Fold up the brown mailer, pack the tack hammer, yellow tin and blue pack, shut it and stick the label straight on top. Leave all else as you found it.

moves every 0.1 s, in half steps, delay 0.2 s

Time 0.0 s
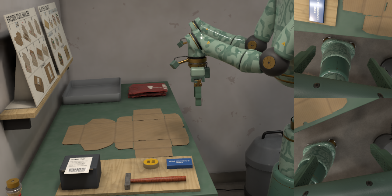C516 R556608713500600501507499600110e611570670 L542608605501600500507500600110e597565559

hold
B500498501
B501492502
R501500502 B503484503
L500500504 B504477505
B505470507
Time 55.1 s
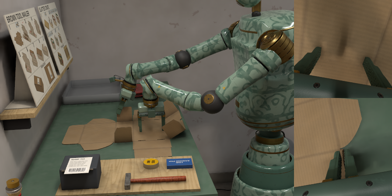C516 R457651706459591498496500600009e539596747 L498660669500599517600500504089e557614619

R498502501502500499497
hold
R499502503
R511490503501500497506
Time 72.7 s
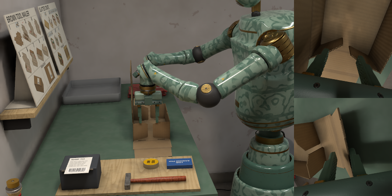C516 R496647737490588453497547588027e566599794 L495642646498600500600502504059e551603601

R499500498500500500494
hold
R499500498500500500495
hold
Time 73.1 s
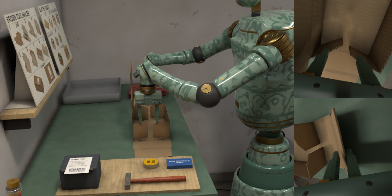C516 R496647736490588453497547588015e566599794 L495642646498600500600502504059e551603601

R500502500499500498497
hold
R498502501502500499497
hold
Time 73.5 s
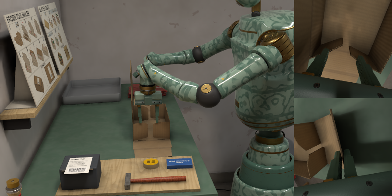C516 R496647736491587452497548588006e566600794 L495642646498600500600502504059e551603601

hold
hold
R498480497512500500500
R500460488522500501500
R499452479526500500500
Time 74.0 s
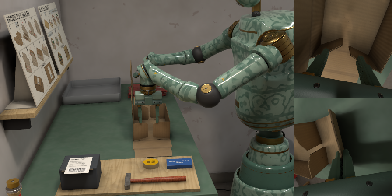C516 R496647735491587452497548588002e565599793 L495642646498600500600502503058e551603602

R497456473526500500500
R499458468524500501500 L506528499
R498462463524500501500
R497466457524500501500
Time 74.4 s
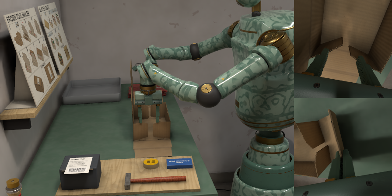C516 R497638732491594467497533594002e559594791 L495642646499600500600501503060e551602601

R499468456523500502500
R497472454523500502500
R499476456523500502516
R497486473
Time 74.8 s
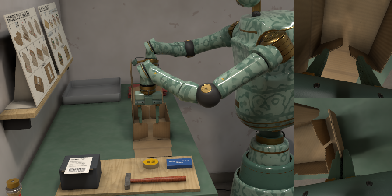C516 R497630722490599487497513599002e548587781 L495642646499600500600501503058e551602602

hold
R499500498500498500500
R498498504497498499500
R495492529486500497500
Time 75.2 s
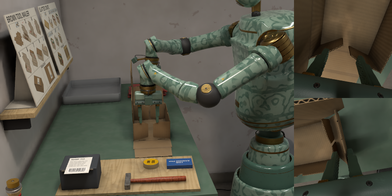C516 R497628718490599494497505600018e544585777 L495642647498600500600502503058e551603602

R493488561472500494500
R491500581464498492500
R491518584464498492500e559528557
R491536584465498493500
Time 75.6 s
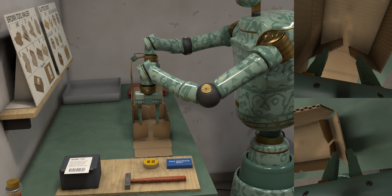C516 R496626727493598481497519598018e552586788 L495642647498600500600502503058e551603602

R490550579467498492500
R491566569470498493500
R491580553474498495500
R492584529474498495500
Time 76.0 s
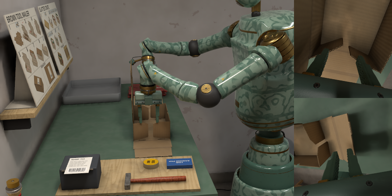C516 R494634745499590456497544590018e562593795 L495642647498600500600502503059e551603601

R494578501472498496500
R497552462476498499500
R500518432481500500500
R500488429486500500500
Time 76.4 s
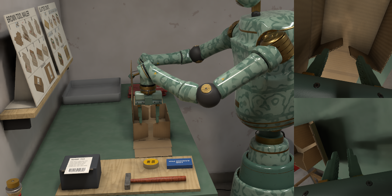C516 R493651749502578438498562578018e563602790 L495642646498600500600502503058e551603601

R501470438490500499513
R501462441490500499500
R502464440488500500525
R500474436487500499500
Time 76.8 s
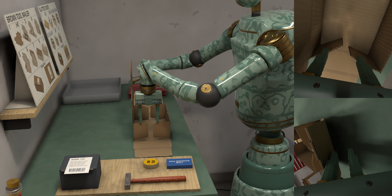C516 R494648735502571430498570571031e562604788 L495642646499600500600501503059e551602602

R501484433487500499508
R502494431490500499500
R502500431493500500510
R501500433493500500500
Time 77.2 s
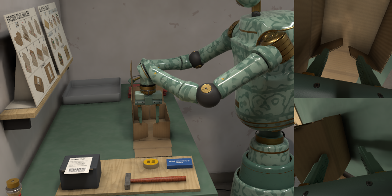C516 R494642721502564424498577564064e561606784 L495642646499600500600501503058e551603602

R501494433496498500505
R501494441503498501500
R501498452512500500500
R502504468524500501500
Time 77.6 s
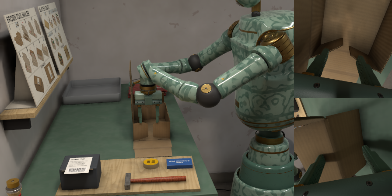C516 R495642707503561421498579561079e558608779 L495642646498600500600502503059e551603601

R499512484534500502495
R497514492538500500500
R497514495538500500493
R497512495537502503500
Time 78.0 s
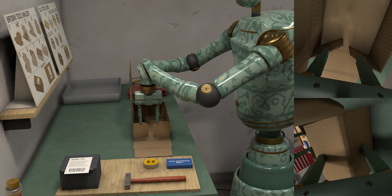C516 R495643701502575434497566575074e553604776 L495642646498600500600502503059e551603602

R497512495538502504497
R496512498538502507500
R493512497536502508500
R493514497537502510500
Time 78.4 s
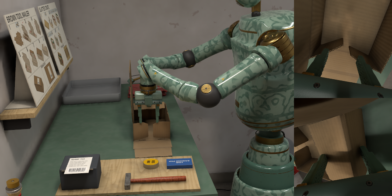C516 R495645700500590457497543590069e547599771 L495642646498600500600502503059e551603601

R493512500537502510495
R493512500535502511500
R491512501532502513493
R488520503524502520500
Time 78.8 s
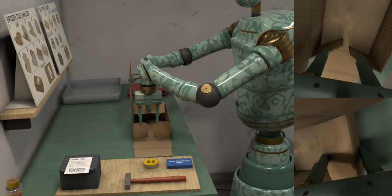C516 R494647700492598483496517599064e542595764 L495642646498600500600502503059e551603601

R485528502514502527490
R482534509506502529486
R482536509498500532478
R484526512496500528500
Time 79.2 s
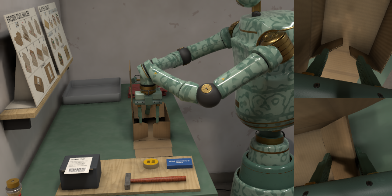C516 R492650702479598500497500600049e542596762 L495642646498600500600502503059e551603601

R490518511498500520490
R491514515500500512500
R491512513500500504490
R492510514
